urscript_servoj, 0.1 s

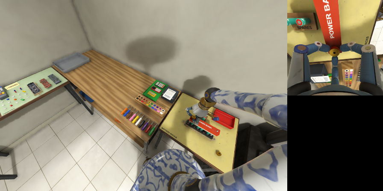R joints 27 28 50 116 -29 48 -101, 450 99 890, 1 0 -100, -78 63 -1, 30, tips 0 -24 132, 20 11 133, -19 11 132. Torso joints 485. Base. Camera 1 196 1504, 51 38 -77, 59 -81 0
servoj([0.4705, 0.4940, 0.8767, 2.0243, -0.5107, 0.8460, -1.7696])
rq_move(202)
set_thumb([0.000, -0.024, 0.132])
set_index([0.020, 0.011, 0.133])
set_middle([-0.019, 0.011, 0.132])
set_torso([0.485])
set_base([0.000, 0.000, 0.0000])

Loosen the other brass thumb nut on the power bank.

servoj([0.3740, 0.4487, 0.7517, 2.0216, -0.4237, 0.8228, -1.3472])
rq_move(200)
set_index([0.021, 0.011, 0.133])
set_middle([-0.020, 0.011, 0.132])
set_base([0.000, 0.000, 0.0001])
